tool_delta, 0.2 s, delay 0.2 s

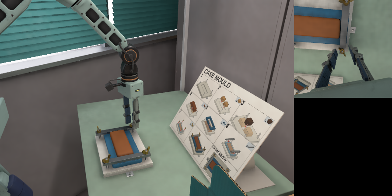R -66 498 845, 0 100 0, -61 0 79, 42. Base. Camera 568, 0 42 91, 100 1 0

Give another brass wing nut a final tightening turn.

R500500500500500500458 B500500500
